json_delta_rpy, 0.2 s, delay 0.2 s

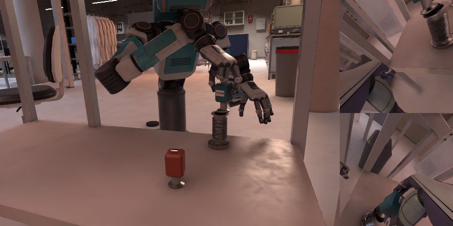R 639 -110 641, 0 0 -100, 94 34 0, 56, tips 15 11 122, 24 82 123, 6 83 123, -7 29 68, -18 30 61. L 564 75 498, 0 0 -100, -100 0 0, 93, tips 15 10 122, 21 -103 119, 4 -105 123, -13 -106 119, -28 -101 98. Camera 1229 -560 777, -88 39 -27, 42 91 -5

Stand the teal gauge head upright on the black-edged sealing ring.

{"right": {"position": {"x": -1.3, "y": -1.1, "z": 7.1}, "grip": 0.69, "ring": {"ring_x": 0.3, "ring_y": 0.7, "ring_z": 2.0}, "little": {"little_x": -0.3, "little_y": 1.1, "little_z": 1.6}}, "left": {"position": {"x": -0.4, "y": -0.9, "z": 0.0}}}
